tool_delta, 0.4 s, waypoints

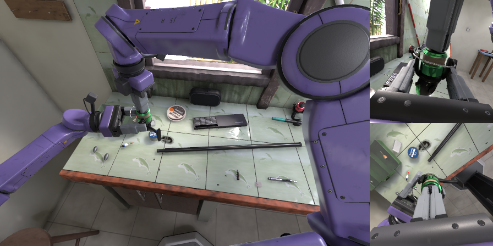R -127 348 351, 0 100 0, 81 0 -59, 6. L -134 403 350, 100 0 8, 8 -1 -100, 62. Base. Head -9 50. Camera 657, 0 77 64, 100 0 0

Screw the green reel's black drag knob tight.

R500500500500500504500 L501501500500500500490 B500500500
